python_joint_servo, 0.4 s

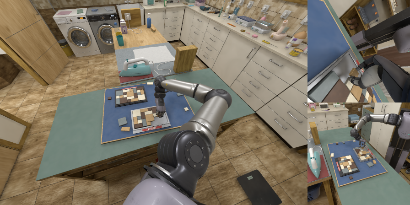R joints 118 107 49 102 112 99 38, 258 -382 56, 15 15 -98, -72 70 -1, 11, tips 13 24 104, 13 56 105, 6 38 53, -8 36 47. Torso joints 828. Base. Head -57 52. Camera 90 -66 634, 34 -51 -79, -84 -55 0
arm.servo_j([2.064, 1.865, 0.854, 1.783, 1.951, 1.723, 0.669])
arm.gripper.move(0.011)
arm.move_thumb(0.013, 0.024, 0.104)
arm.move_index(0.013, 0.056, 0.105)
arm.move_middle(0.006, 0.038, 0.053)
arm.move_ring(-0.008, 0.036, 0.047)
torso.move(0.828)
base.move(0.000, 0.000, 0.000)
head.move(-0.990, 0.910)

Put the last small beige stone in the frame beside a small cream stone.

arm.servo_j([2.058, 1.889, 0.867, 1.784, 1.934, 1.743, 0.662])
arm.gripper.move(0.000)
arm.move_thumb(0.013, 0.027, 0.103)
arm.move_index(0.013, 0.052, 0.104)
arm.move_middle(0.006, 0.037, 0.054)
arm.move_ring(-0.008, 0.036, 0.048)
